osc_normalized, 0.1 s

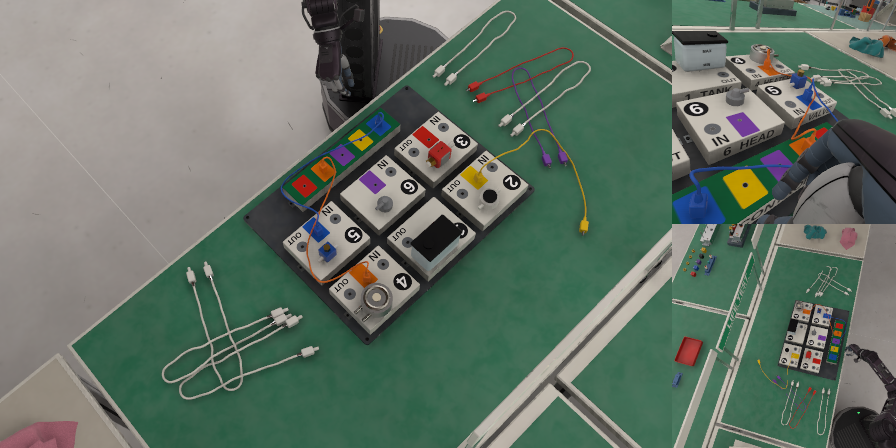R -51 -613 144, 42 -8 -90, -18 -98 0, 7, tips 13 26 104, 13 53 106, 5 37 62, -8 33 56, -18 32 50. Base. Camera 127 -1605 1486, -11 43 -90, 99 13 -5

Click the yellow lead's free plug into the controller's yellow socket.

[0.075, -0.104, -0.043, 0.002, 0.003, 0.007, 0.83, 0.000, 0.000, 0.000, 0.000, 0.000, 0.000, 0.000, 0.000, 0.000, 0.000, 0.000, 0.000, 0.000, 0.000, 0.000, -0.002, 0.002, 0.000]
